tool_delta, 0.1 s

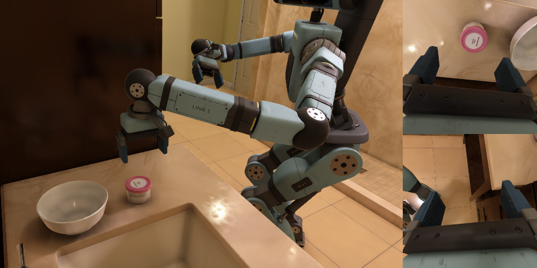R 54 327 1142, 26 61 -75, -81 -29 -51, 94. L -123 380 654, 0 100 1, -86 1 -51, 94. Camera 1396, 3 44 90, 100 -6 0

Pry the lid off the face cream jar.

R501502512495506505500 L502513526499500506500
